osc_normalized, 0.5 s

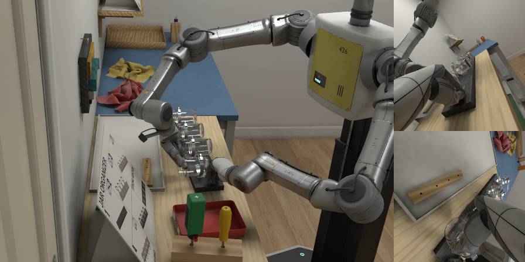R 568 -172 65, -39 47 -79, -22 -88 -42, 39, tips 12 12 134, 16 86 135, 7 48 68, -11 47 60. L 472 -84 32, 3 -48 -88, -5 88 -48, 0, tips 20 -55 131, 24 -63 137, 6 -48 131, -11 -55 131. Camera 1207 1177 968, -41 -79 -46, -90 43 6

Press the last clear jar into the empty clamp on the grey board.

[-0.100, 0.022, -0.001, 0.011, 0.039, -0.001, 0.54, 0.000, 0.000, -0.006, 0.000, 0.000, 0.000, 0.000, 0.000, 0.000, 0.000, 0.000, 0.000, 0.000, 0.000, 0.000, 0.000, 0.000, 0.000, 1.00, 0.000, 0.000, 0.000, 0.000, 0.000, 0.000, 0.000, 0.000, 0.000, 0.000, 0.000, 0.000]
